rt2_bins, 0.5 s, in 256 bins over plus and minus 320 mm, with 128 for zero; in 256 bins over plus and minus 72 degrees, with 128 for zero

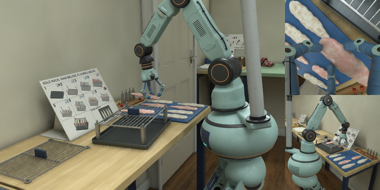R 286 -244 119, -17 6 -98, 93 -32 -18, 49, tips 0 -31 138, 31 14 136, -31 14 136. Base. Camera 360 1325 495, -1 -97 -23, -100 2 -4

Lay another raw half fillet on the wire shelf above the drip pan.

0 133 173 132 128 127 136 193 128 128 128 128 128 128 128 128 128 128 128 128
